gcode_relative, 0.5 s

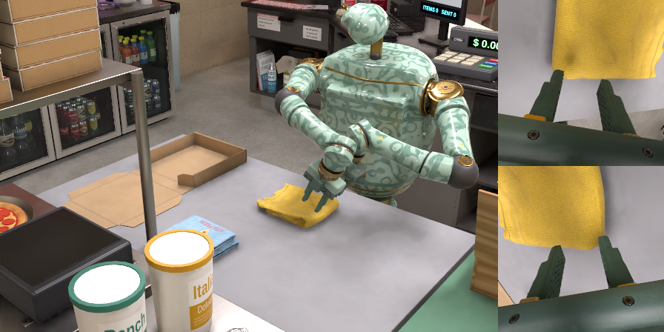R 505 25 935, -3 -41 -91, 8 91 -41, 39. L 374 27 933, -3 -39 -92, -6 -92 39, 39. Base. Camera 1885 805 1810, -73 -53 -43, -59 81 -1

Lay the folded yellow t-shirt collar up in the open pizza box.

T1 G91 G1 X0.6 Y6.5 Z-43.4 A-1.1 B0.2 C0.1 S32.4
T2 G91 G1 X0.8 Y7.4 Z-42.7 A-1.3 B0.5 C-0.1 S32.3
